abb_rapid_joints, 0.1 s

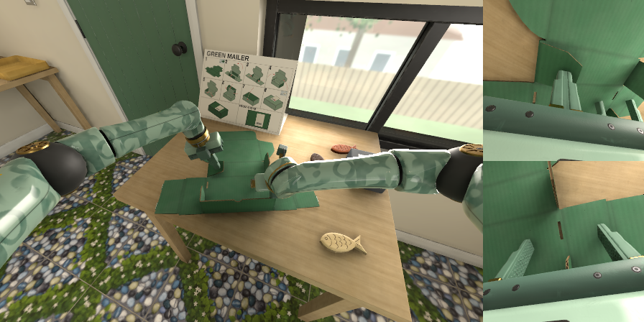R joints 90 28 -105 106 63 -84 114, 552 -91 19, 55 3 -84, 6 -100 1, 100. L joints 88 20 -87 60 117 -83 66, 623 89 34, 1 -31 -95, 7 -95 31, 0. Torso joints 249. Base. Head 0 46. Camera 183 0 505, 70 0 -72, 0 -100 0
T_ROB_R: MoveAbsJ [89.9,28.1,-105.1,106.4,62.9,-83.7,113.6], vmax, fine, tool0;
T_ROB_R: g_MoveTo 99.5;
T_ROB_L: MoveAbsJ [87.6,19.6,-86.6,60.5,116.8,-83.2,66.0], vmax, fine, tool0;
T_ROB_L: g_MoveTo 0.0;
Set_torso [249.4];
Set_base [0.0,0.0,0.0];
Set_head [0.1,45.7];

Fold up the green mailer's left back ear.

T_ROB_R: MoveAbsJ [89.4,27.2,-105.8,105.3,62.7,-84.4,113.7], vmax, fine, tool0;
T_ROB_R: g_MoveTo 99.8;
T_ROB_L: MoveAbsJ [88.3,14.7,-89.4,56.4,114.5,-85.1,69.0], vmax, fine, tool0;
Set_base [0.0,-0.1,0.0];
Set_head [0.0,45.8];
